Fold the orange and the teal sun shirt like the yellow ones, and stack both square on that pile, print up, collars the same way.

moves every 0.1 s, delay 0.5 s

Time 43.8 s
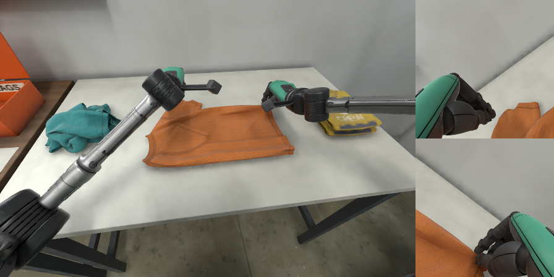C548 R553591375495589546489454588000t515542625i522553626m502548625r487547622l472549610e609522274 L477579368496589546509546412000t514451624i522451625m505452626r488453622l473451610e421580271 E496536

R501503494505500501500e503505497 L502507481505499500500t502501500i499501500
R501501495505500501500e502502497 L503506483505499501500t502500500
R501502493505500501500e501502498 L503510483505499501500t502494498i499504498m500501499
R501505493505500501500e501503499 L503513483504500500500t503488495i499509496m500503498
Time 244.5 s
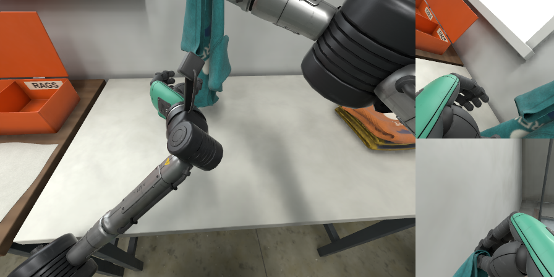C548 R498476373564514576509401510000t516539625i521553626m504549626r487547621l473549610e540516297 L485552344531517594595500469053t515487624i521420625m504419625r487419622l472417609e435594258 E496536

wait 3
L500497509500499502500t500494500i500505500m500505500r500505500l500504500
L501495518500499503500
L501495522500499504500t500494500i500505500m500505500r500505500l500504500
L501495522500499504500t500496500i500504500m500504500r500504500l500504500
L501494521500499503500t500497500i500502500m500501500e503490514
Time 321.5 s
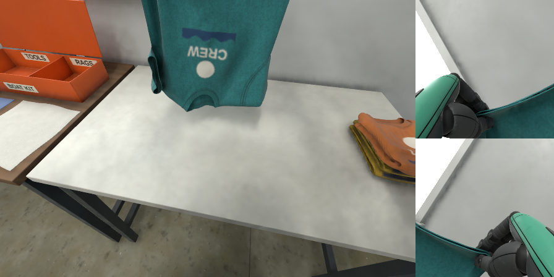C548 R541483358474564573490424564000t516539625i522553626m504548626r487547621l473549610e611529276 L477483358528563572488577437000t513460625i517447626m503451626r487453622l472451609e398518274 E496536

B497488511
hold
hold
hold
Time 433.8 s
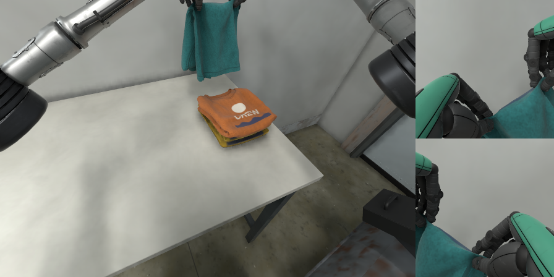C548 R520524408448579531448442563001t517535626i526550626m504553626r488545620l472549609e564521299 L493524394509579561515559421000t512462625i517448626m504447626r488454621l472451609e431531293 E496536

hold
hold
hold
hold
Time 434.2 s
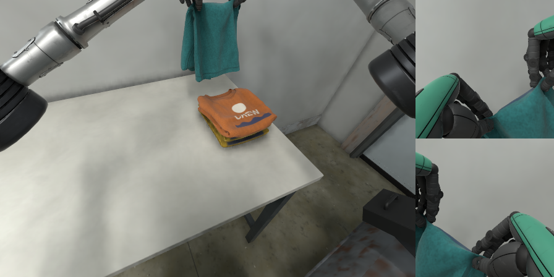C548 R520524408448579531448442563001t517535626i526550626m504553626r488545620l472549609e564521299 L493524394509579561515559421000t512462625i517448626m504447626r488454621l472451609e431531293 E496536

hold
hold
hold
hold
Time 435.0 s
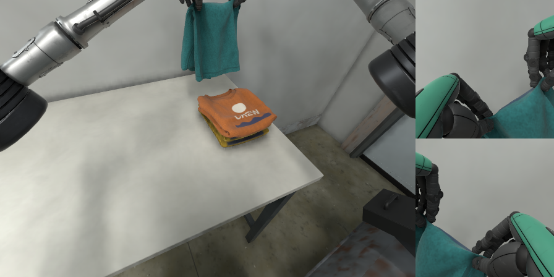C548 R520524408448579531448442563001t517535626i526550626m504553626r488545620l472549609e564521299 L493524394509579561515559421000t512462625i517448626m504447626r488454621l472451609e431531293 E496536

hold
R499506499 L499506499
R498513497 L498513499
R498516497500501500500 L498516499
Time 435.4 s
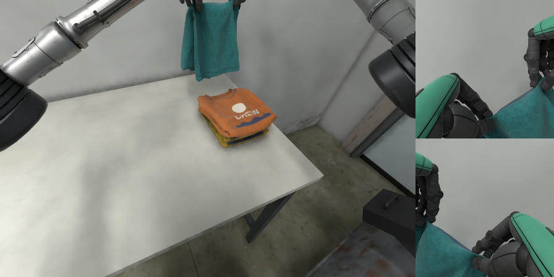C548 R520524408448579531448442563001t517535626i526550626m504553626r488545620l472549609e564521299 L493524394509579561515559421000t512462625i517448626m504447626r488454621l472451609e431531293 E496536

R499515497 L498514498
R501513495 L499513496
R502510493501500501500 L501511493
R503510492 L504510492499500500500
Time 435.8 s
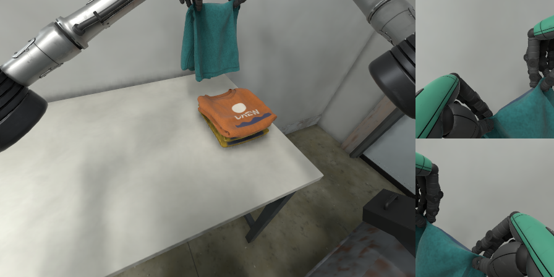C548 R520526407448580531448442563001t517535626i526550626m504553626r488545620l472549609e567524299 L493526394510579561515559421000t512462625i517448626m504447626r488454621l472451609e431533293 E496536

R504510491 L504510491
R506507488 L505507489500500500500
R507505484 L506505486
R507503483 L507504483501500500500
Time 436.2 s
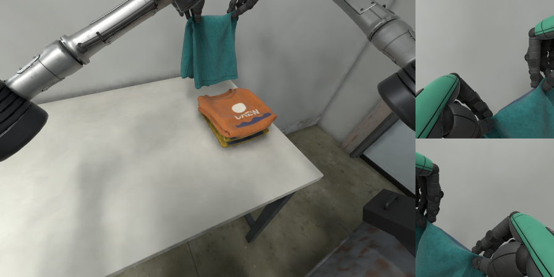C548 R520532406448580531449442563001t517535626i526550626m504553626r488545620l472549609e575529297 L492532393509579561515559421000t512462625i517448626m504447626r488454621l472451609e429536292 E496536

R507504483500499501500 L508504483e496502499
R508504483501499501500e522503488 L508504484
R508505483e522502487 L507504484501500500500
R507505484e518504488 L507507484
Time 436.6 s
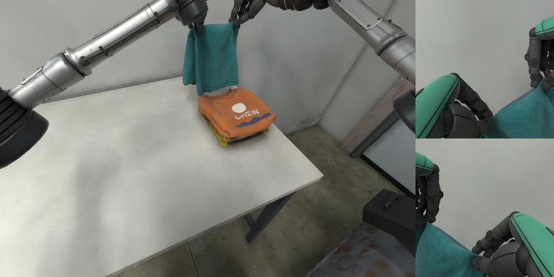C548 R522536401448579532449441563001t517535626i526550626m504553626r488545620l472549609e584534294 L494536389509579561516559421000t512462625i517448626m504447626r488454621l472451609e427539292 E496536

R506509485 L506510486
R506510486500500501500 L506510487
R507512487 L507511486
R507511486 L507511486
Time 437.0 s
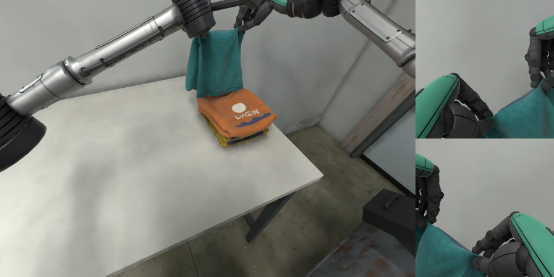C548 R525538394447578533449440562001t517535626i526550626m504553626r488545620l472549609e594535288 L498538382510578562515560421000t512462625i517448626m504447626r488454621l472451609e425540291 E496536

R507511486501500500500 L507511486501500501500
R506511486 L506511486
R506511486 L506511486
R506511486 L506511487
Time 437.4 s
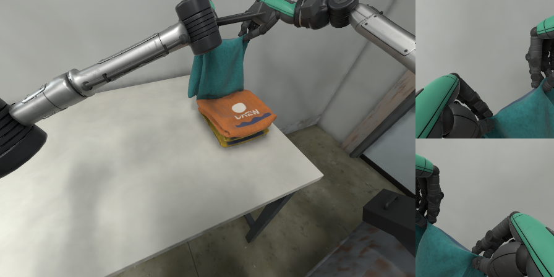C548 R528542388446578533450439562001t517535626i526550626m504553626r488545620l472549609e600538283 L501542376510578562515561422000t512462625i517448626m504447626r488454621l472451609e425544290 E496536

R506510487 L507511487e501503499
R504506492 L505507492
L501501497
hold
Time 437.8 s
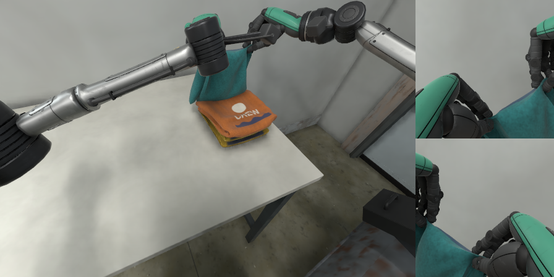C548 R530547382446577534450439562001t517535626i526550626m504553626r488545620l472549609e606541277 L503547370509577563515561423000t512462625i517448626m504447626r488454621l472451609e425547290 E496536

hold
hold
hold
hold
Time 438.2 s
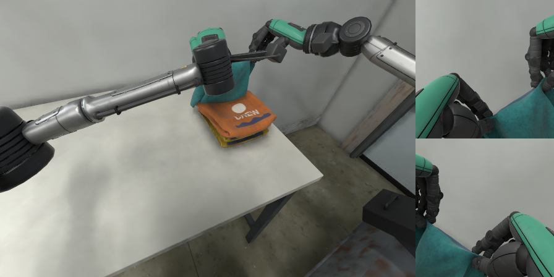C548 R533551378446577534450439561001t517535626i526550626m504553626r488545620l472549609e608542274 L505551366509577563515562423000t512462625i517448626m504447626r488454621l472451609e425548290 E496536

hold
hold
hold
hold
hold
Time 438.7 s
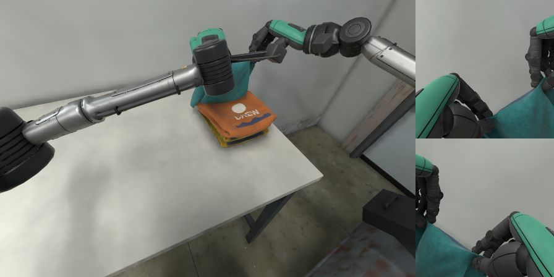C548 R532551378446577534450439562001t517535626i526550626m504553626r488545620l472549609e608542274 L505551366509577563515561422000t512462625i517448626m504447626r488454621l472451609e425548290 E496536

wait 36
R501500499 L500501499
R503504495 L502505495501500500500
R505509490501500501500 L505509491
R506512488 L507511488
R507512489 L507512488
R506512489 L506513489500499500500
R506512488 L506512489
R506511488 L506512489501500500500
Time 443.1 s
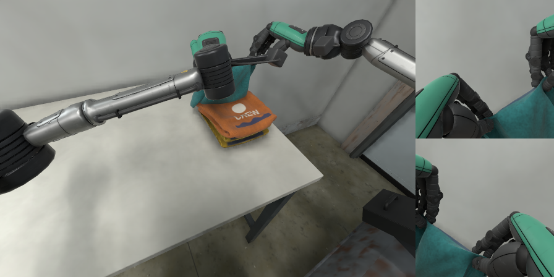C548 R534553376446577534451438561001t517535626i526550626m504553626r488545620l472549609e610543272 L506553364509577563515562423000t512462625i517448626m504447626r488454621l472451609e425549289 E496536

R506511489501499501500 L506512488
R506512489 L506512488e503504500
R506512489 L506512489
R506512489 L507512489
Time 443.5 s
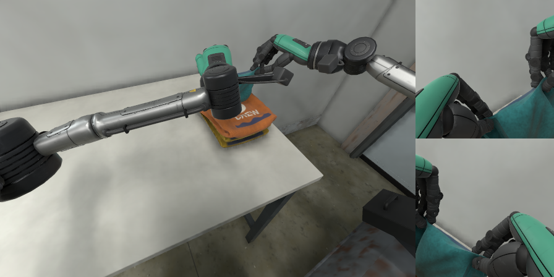C548 R536559371446577534451438561001t517535626i526550626m504553626r488545620l472549609e613545267 L509559359509577564515562423000t512462625i517448626m504447626r488454621l472451609e427553289 E496536

R506512489 L507511489
R506511489e505499490 L505511490501499500500
R504509491500500501500e505499490 L504510491
R504509492e504501491 L504509492501500500500
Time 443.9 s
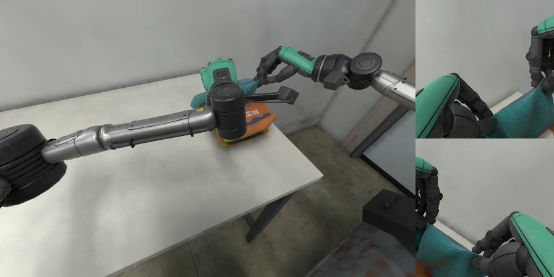C548 R539564366445576535451437560001t517535626i526550626m504553626r488545620l472549609e616546262 L512564354509576564515563424000t512462625i517448626m504447626r488454621l472451609e428555288 E496536

R503510492e503502492 L504510492
R504509492501500500500e503501492 L504509492
R504509492 L504509492
R504509492 L504509492501500500500
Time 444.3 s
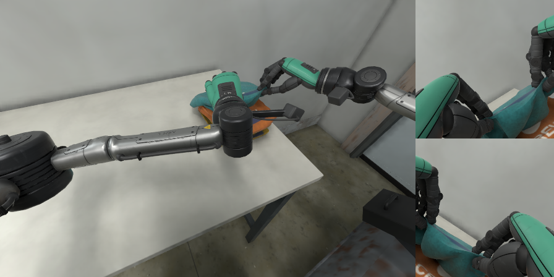C548 R541568362445576535452437560001t517535626i526550626m504553626r488545620l472549609e618546257 L514569350508575565516564424000t512462625i517448626m504447626r488454621l472451609e429558288 E496536

R504508493 L503509492
R503508493 L503508493
R502506493 L503506493
R503505493500499501500 L503505493
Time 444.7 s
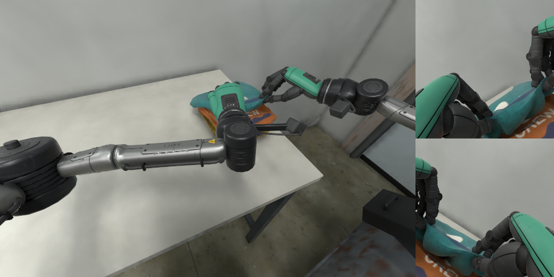C548 R543573359444575536452436560001t517535626i526550626m504553626r488545620l472549609e620547254 L516573346509575565515564425000t512462625i517448626m504447626r488454621l472451609e431560287 E496536

R503505494 L503505494
R502504496500500500500 L502503496
hold
hold
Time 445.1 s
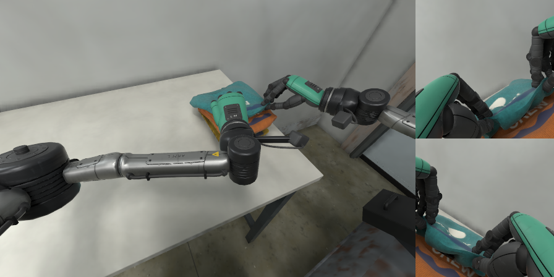C548 R544576356444575536452436560001t517535626i526550626m504553626r488545620l472549609e621548251 L517576343508575566515565425000t512462625i517448626m504447626r488454621l472451609e432562286 E496536

hold
hold
hold
Rt500525490i494489495m500494497r499502500l500502500 Lt505478492i503515495m500505497r500499500l500498500
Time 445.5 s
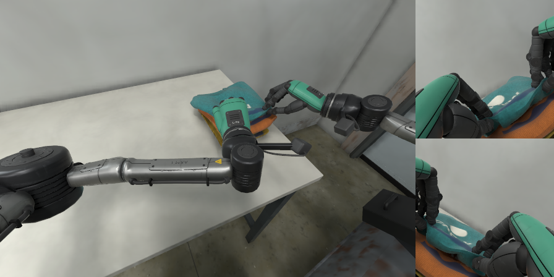C548 R545578354444575536452436559001t517535626i526550626m504553626r488545620l472549609e621548249 L518578341508575566515565425000t512462625i517448626m504447626r488454621l472451609e432563286 E496536

Rt499511495i495499499m500503499r499511502l499508501 Lt504492496i504503498m500496498r500492501l499493501
Rt498494498i497513500m500512499r499523503l499518501 Lt502508499i502487500m500488499r499481501l499482501
Rt499488499i498515500m500515500r499519501l500519500 Lt501514500i500486499m500488499r499479501l500481500
Rt500485500i498519500m500515500r501511499l501513499 Lt501516501i500481499m500486501r500485500
Rt500490500i499512499m500508500r500507499l501507499 Lt500510501i500489500m500492501r500491500l501493499
Rt500497500i500505499m500502500l501504500 Lt500503500i500495500l501496500
Rr500504500 Lr500498500
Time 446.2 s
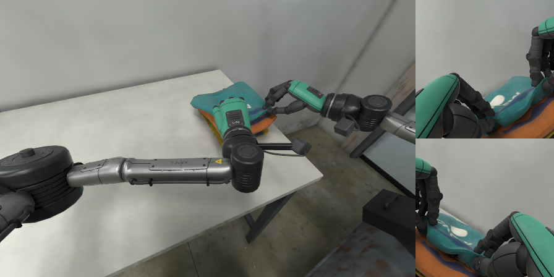C548 R545578354444575535452436559004t515537624i522554626m504557625r487555622l471557610e621548249 L518578341508575566515565425003t515462624i521446626m504442625r488446622l471444610e432563286 E496536

Li500501500
hold
Lm500501500
hold
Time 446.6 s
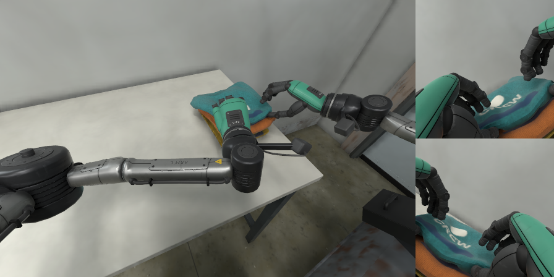C548 R545578354444575535452436559033t515523624i521571625m504571625r487569622l472571609e621548249 L518578341508575566515565425033t515477625i521429625m504430626r487430622l472429609e432563286 E496536

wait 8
R501497497e501502497 L501497498
R502494495e502500494 L502494495e502496503
R502493494e503497494 L503493493
R502492494e503495494 L503493493500500501500
R503494494e503496493 L502494494
R503493494e502495495 L502492495
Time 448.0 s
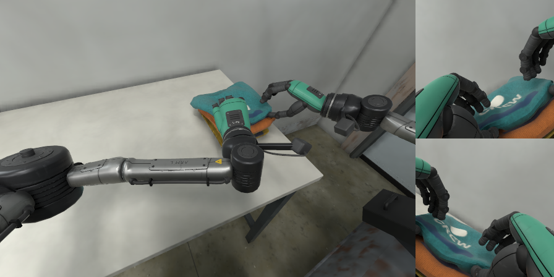C548 R545577353444575536452435559032t515523624i521570625m504570625r488570621l473573610e621548249 L518577341508575566515565425031t515476624i521430625m504430626r487429622l473428610e433563286 E496536

R502494494e503495493 L502493494
R503493494500500499500e503494494 L502493493499500500500
R504490496499500499500 L501490494498501500500
R505487498498500499500 L499487495498500500500
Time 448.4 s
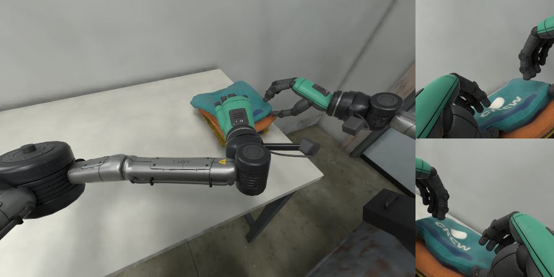C548 R546574351444575536452435559032t515523624i521570625m504570625r488570621l473573610e623546246 L519574338508575566515565425031t515476624i521430625m504430626r487429622l473428610e434562287 E496536

R505485499498500498500 L497486495498500499500
R505486498498500498500 L497486494497500499500
R506486498498500498500 L497486494497500500500
R505486498498500498500 L498486494497500500500
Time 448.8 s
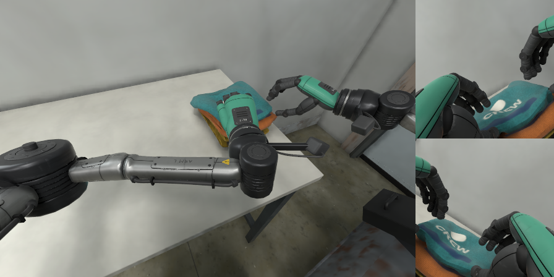C548 R548571349445575535451436560032t515523624i521570625m504570625r488570621l473573610e624543244 L520571336508576565514564424031t515476624i521430625m504430626r487429622l473428610e435561287 E496536

R505486498498500498500 L498486495497500499500e500493502
R505487498498500498500 L497487495497500499500
R504492499 L498491497
R501498500499500500500
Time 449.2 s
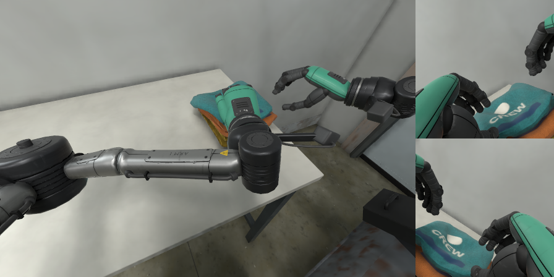C548 R550565348447578533450439562032t515523624i521570625m504570625r488570621l473573610e625539243 L519565333509578562515560422031t515476624i521430625m504430626r487429622l473428610e435559288 E496536

hold
hold
L492499508498506502500
L484498515496512503500
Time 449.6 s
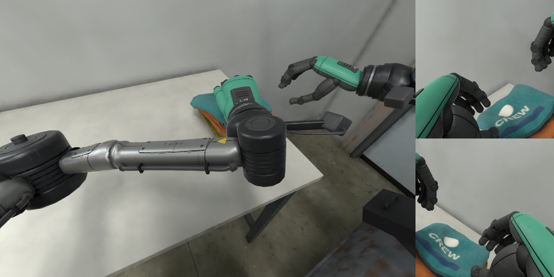C548 R553560347449580531448442563032t515523624i521570625m504570625r488570621l473573610e625536242 L518560331510580559516557419031t515476624i521430625m504430626r487429622l473428610e435558289 E496536

L480497518495514503500
L480497519495514502500
L481496519495515502500e465491491
L482497518495515503500e467489490
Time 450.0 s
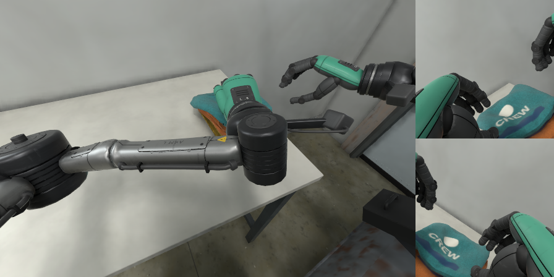C548 R552560347448580531449443564032t515523624i521570625m504570625r488570621l473573610e625537242 L517560333511581558512556418031t515476624i521430625m504430626r487429622l473428610e432557288 E496536

L481497518495514503500e472490490
L481496518495514502500e475490490
L481497519495514502500e478490491
R500499500 L482497519496514503500e482489492
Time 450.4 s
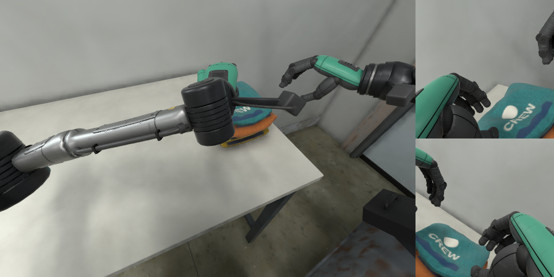C548 R553560347448580531449443564032t515523624i521570625m504570625r488570621l473573610e625537242 L509559340518586548492550414031t515476624i521430625m504430626r487429622l473428610e417555285 E496536

L482499520497515503500
L482501521498515503500
L483503521498515503500
L483503521499515504500
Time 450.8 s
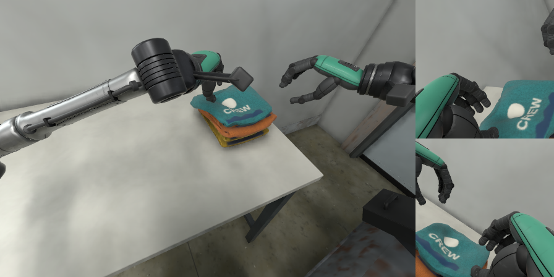C548 R553560347448580531449442564032t515523624i521570625m504570625r488570621l473573610e625537242 L502558348523590537471543414031t515476624i521430625m504430626r487429622l473428610e406550281 E496536

L483503521499515504500
L483504521499515504500
L483503521499516504500
L483503521499516504500
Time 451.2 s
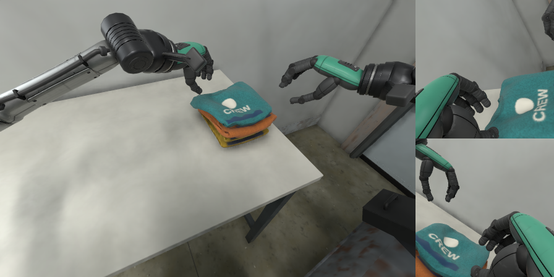C548 R553560348448580531449442564032t515523624i521570625m504570625r488570621l473573610e625537242 L494559357526592528451538422031t515476624i521430625m504430626r487429622l473428610e401547279 E496536

L483503521499515504500
L484503521499515504500
L484502521500515504500
L484502521500515504500
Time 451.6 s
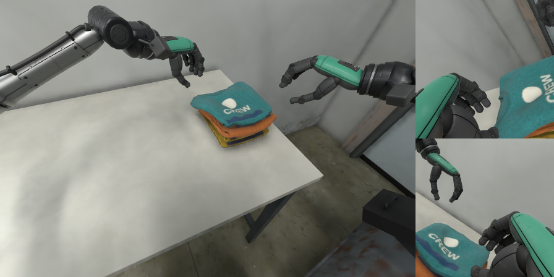C548 R553560348449580531449443564032t515523624i521570625m504570625r488570621l473573610e625537242 L487561366525595520432532435031t515476624i521430625m504430626r487429622l473428610e403545281 E496536

L485503520500514504500
L486502519500512503500
L489501513499509503500
hold
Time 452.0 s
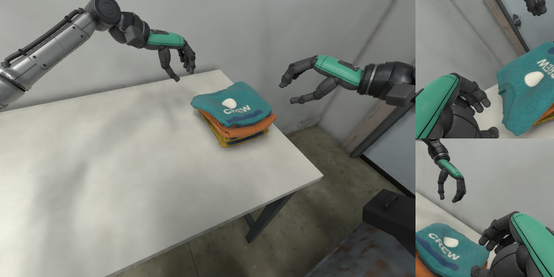C548 R553560348449580531449443564032t515523624i521570625m504570625r488570621l473573610e625537242 L479562375524596513417527451031t515476624i521430625m504430626r487429622l473428610e412543286 E496536

L498500501500501501500
hold
hold
hold
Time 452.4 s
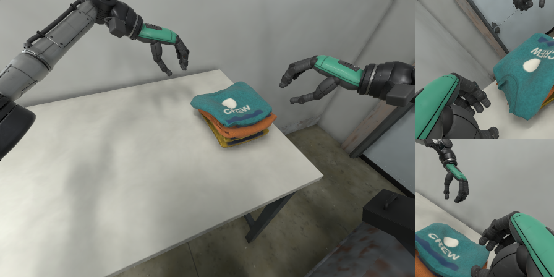C548 R553560348449580531449443564032t515523624i521570625m504570625r488570621l473573610e625537242 L474564382522597508408523467031t515476624i521430625m504430626r487429622l473428610e429534292 E496536

hold
hold
L500500500
hold
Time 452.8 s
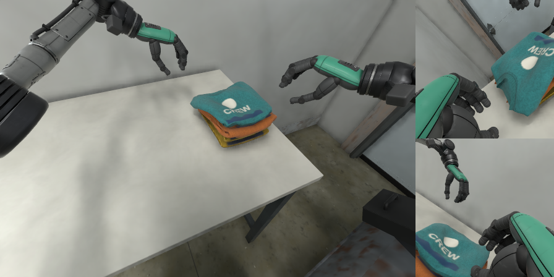C548 R553560348448580531449443564032t515523624i521570625m504570625r488570621l473573610e625537242 L473564382521597507408522468031t515476624i521430625m504430626r487429622l473428610e431533293 E496536

L500500500
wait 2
R493501509498501496500t500494500i500505500m500506500r500506500l500506500
R485502520495502492500t500492500i500507500m500508500r500508500l500508500
R482503525494503491500t500493500
R483503525494504491500
R483503524495504491500
R482503524495503491500
